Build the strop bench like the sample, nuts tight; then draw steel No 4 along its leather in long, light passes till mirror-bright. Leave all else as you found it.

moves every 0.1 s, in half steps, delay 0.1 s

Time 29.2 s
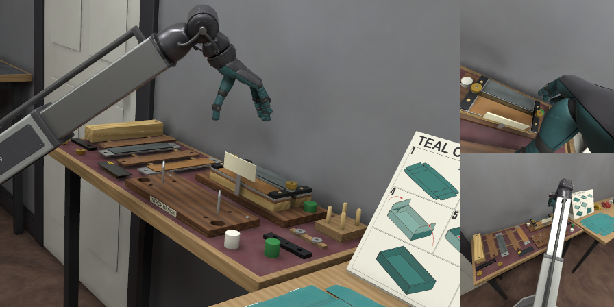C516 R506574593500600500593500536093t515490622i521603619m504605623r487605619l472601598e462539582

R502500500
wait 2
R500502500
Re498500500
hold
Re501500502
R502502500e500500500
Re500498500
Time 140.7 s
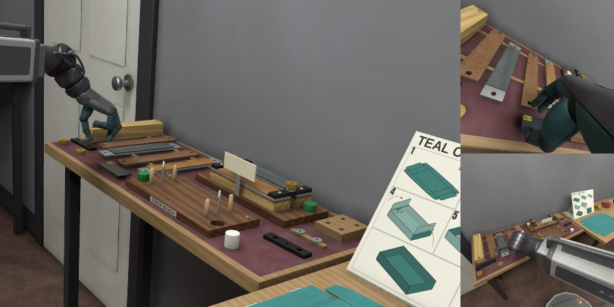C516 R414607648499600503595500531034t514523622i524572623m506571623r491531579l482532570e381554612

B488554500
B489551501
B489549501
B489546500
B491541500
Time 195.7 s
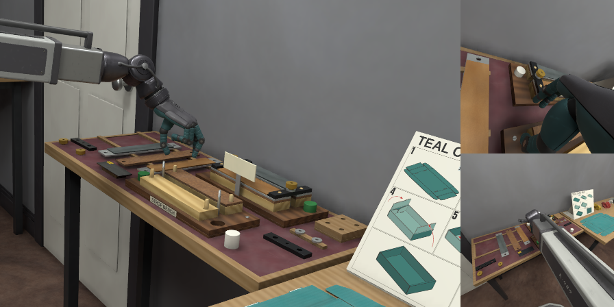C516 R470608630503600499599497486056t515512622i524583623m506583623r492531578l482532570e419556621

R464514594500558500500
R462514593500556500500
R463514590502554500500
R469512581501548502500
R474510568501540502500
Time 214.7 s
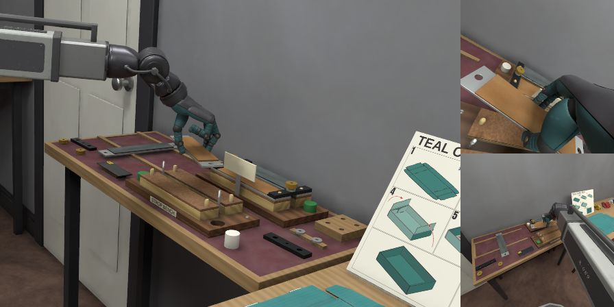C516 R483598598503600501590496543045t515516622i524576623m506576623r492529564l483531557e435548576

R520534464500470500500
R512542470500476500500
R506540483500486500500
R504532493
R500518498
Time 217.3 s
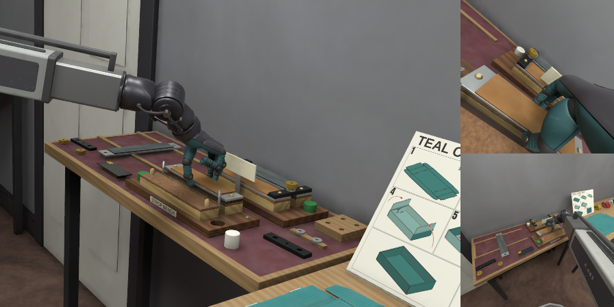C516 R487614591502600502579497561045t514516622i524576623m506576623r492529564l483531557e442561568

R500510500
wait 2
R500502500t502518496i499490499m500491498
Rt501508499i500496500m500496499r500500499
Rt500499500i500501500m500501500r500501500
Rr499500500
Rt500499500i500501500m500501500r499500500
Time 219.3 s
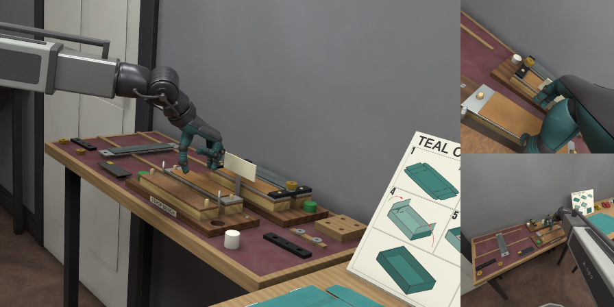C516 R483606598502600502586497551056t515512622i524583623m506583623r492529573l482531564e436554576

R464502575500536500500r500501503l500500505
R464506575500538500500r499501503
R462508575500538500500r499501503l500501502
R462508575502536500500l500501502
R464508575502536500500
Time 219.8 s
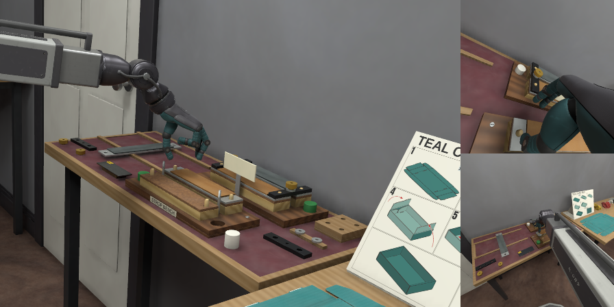C516 R473607618503600501598497519056t515512622i524583623m506583623r491531578l482531569e422555599

R465506574500538500500l500501502
R465506574500538500500
R465508574500538500500
R464508575500538500500
R462508575502536500500
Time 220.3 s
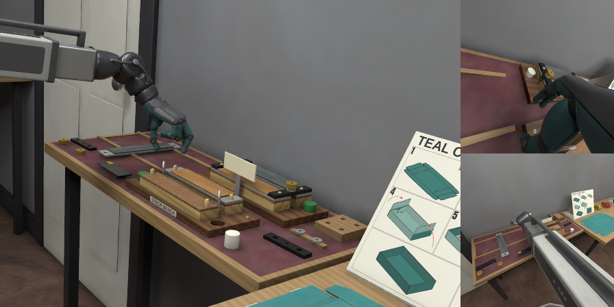C516 R463609639504600499599496484056t515512622i524583623m506583623r491531578l482532570e413556625

R463508573501536502500
R465508572500538502500
R465508574500538500500
R464508575500536500500
R465508574500536502500
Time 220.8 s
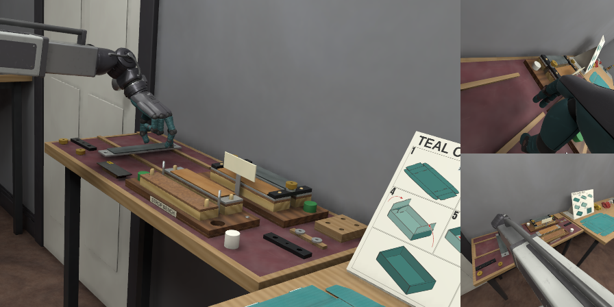C516 R452611659504600498587496451056t515512622i524583623m506583623r491531578l482532570e408559652

R465508574500536502500
R465506572501536502500
R466506568501534502500
R471506559500530502500
R477506548500524502500
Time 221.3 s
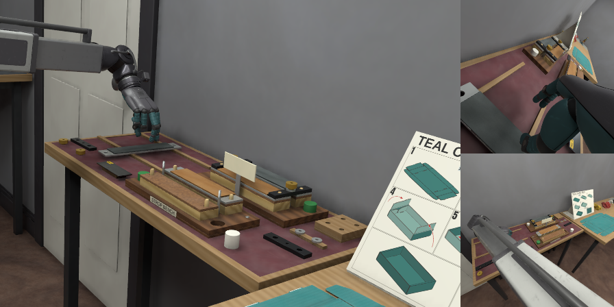C516 R443613677503600497567496426056t515512622i524583623m506583623r491531578l482532570e406560677

R484504537500518500500
R489502526502512500500
R495500513501508502500
hold
hold
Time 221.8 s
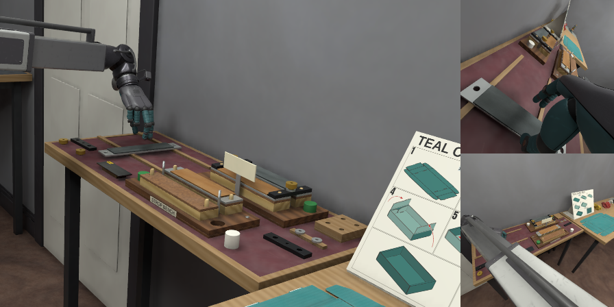C516 R440613684502600497559496419056t515512622i524583623m506583623r491531578l482532570e406561685

hold
hold
R503516497
R504532493
R504540493
R503542495
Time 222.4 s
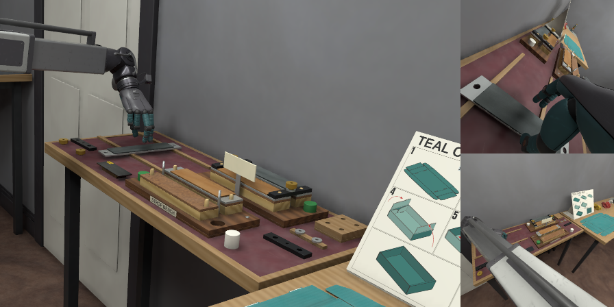C516 R440618683502600497559496419056t515512622i524583623m506583623r491531578l482532570e406566684

R502536499
R502526499
hold
hold
Rt500502500i500501500m500498500
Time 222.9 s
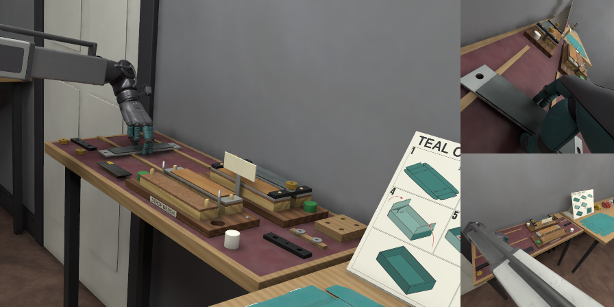C516 R440624683502600497559496419056t515512622i524583623m506583623r491531578l482532570e406570684

Rt500505500i500498500m500495500
Ri500494500m500495500
Ri500491500m500495500
Rt500497500i500492500m500495500
Rt500501500i500504500m500498500
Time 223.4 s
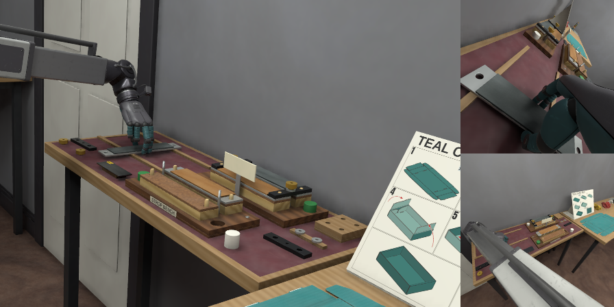C516 R440624683502600497559497419048t515514622i524577623m506578623r491531578l482532570e406570684

Rt501512498i499502500m500495499r500499496l501500498
Rt501521496i499497500m500493498l502499496
Rt501521495i499493499m500491497r501499496
Rt501519495i499492499m500487496r501499496l502500496
Ri499491499m500486496r500499496l502500496
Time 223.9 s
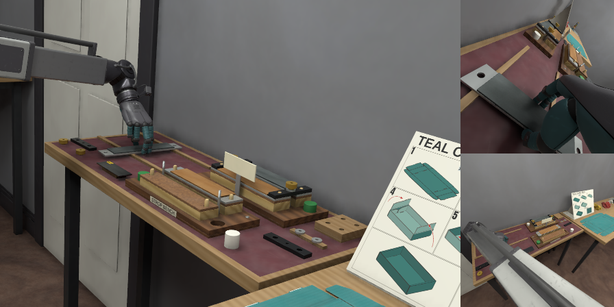C516 R440624683502600497559496419045t516518622i523578623m507578623r492530574l483531565e406570684

R500500498t501519496r500499496
Rr500499496l501499496
R502498499
R503486497500498500500t500520495m499487497r500499496l500500497
R504474493500496500500r500499496l500500498
R508470475500490500500
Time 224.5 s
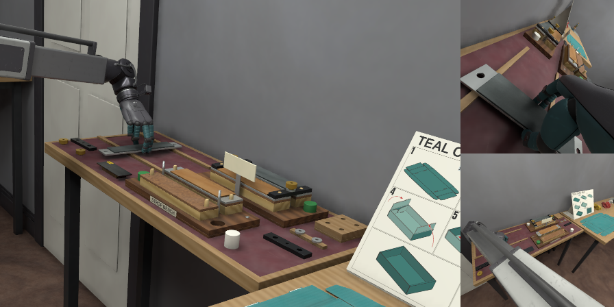C516 R441622682502600497560497420045t515518622i523578623m506577623r492528568l484530559e406568683

R515470456500482500500i500493499r500500496l500501498
R520472439500474498500
R522474429500468498500
R526474422500466500500r500500497
R527474418500464500500
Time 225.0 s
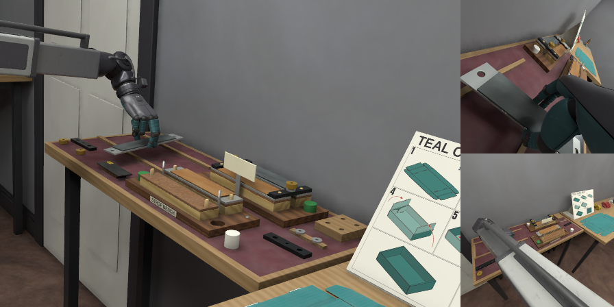C516 R446615666503600498578497437045t515518622i523578623m506577623r492528565l483531557e405562662

R527474418500464500500
R527474420500464498500
R527474420500464498500
R527474418498464500500
R527474418498464500500
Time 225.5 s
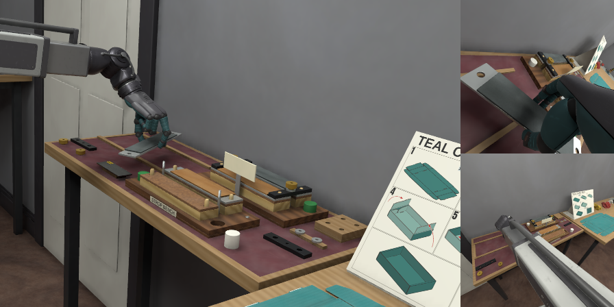C516 R453608644503600499594497467045t515518622i523578623m506577623r492528564l483531556e405556634

R527474418500466498500
R527474418500466498500
R527474418500464500500
R527476418500464500500
R527476418500464500500
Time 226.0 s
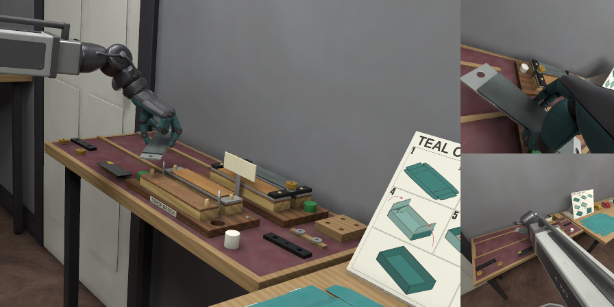C516 R460602623504600500600496500045t515518622i524578623m506577623r492528564l483531556e409550607

R527476418500464498500
R529478419500464498500
R529484419498464500500
R527488418498464500500
R527492418498464500500
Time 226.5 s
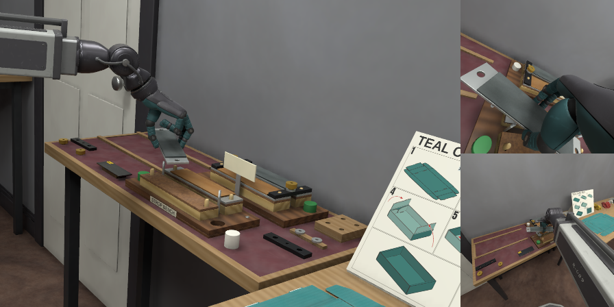C516 R467596599504600502593496536045t515518622i523578623m506577623r492528564l483531556e416547581

R527500420500464500500
R526516424500466500500
R524530430500468500500
R519542449498476500500
R512550468498486500500
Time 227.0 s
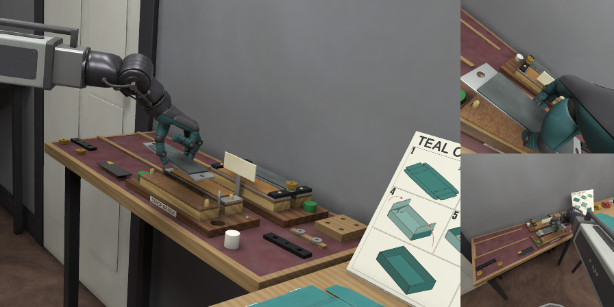C516 R473602582503600503581496559045t515518622i524578623m506577623r492528564l483531556e426551561

R506544485
R501532494500498502500
R500516500
hold
hold
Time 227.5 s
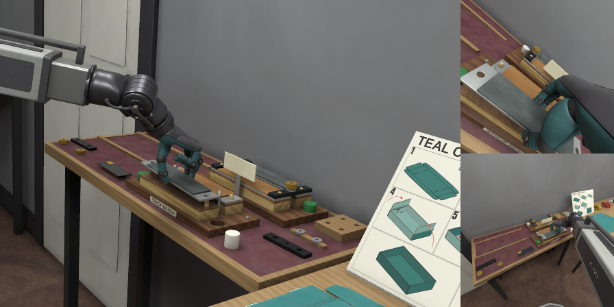C516 R473610580503600503579496561045t515518622i523578623m506577623r492528564l483531556e428557559

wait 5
R501502502498498500500
R503506503494498500500
R505508503492498500500
R504508501
R502508499498500501500
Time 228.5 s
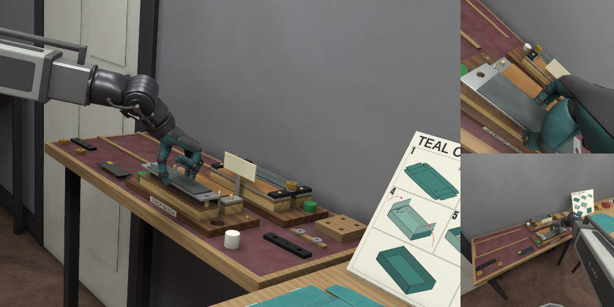C516 R474611581503600499578499562045t515518622i524578623m506577623r492528564l483531556e429558561

R502506499
R501504502
R499502504
R498502501
R499502498
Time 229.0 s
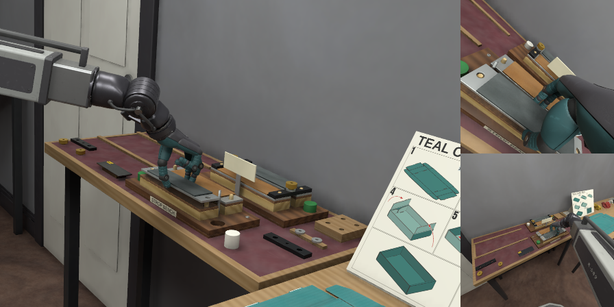C516 R474612581502600498578500562045t515518622i523578623m506577623r492528564l483531556e429559561

R501502496
R503504497
R504504499
R502506500
R501508502
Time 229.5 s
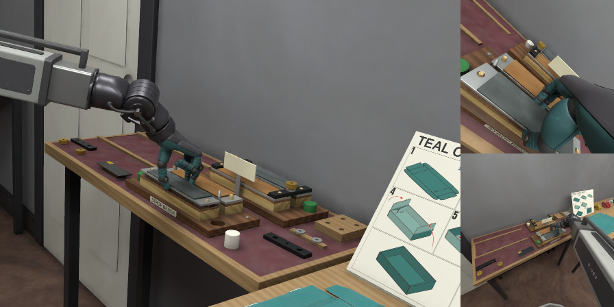C516 R474614581502600498578500562045t515518622i524578623m506577623r492528564l483531556e429560561

R500508502
R500508500
hold
hold
hold
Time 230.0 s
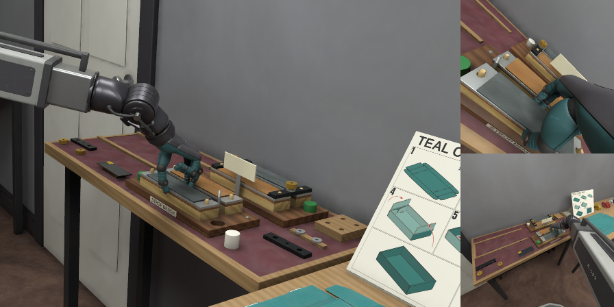C516 R474615581502600498578500562045t515518622i524578623m506577623r492528564l483531556e429561561

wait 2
R502502500t501510498i500496500m500493498r500500499
Rt499500500i500499500m500499500r500500501
Rt500499500i500501500m500501500r499500500
Ri500501500m500501500r500500499
Rt500500499i500501500m500501500r500500499
Rt500499500i500502500m500501500
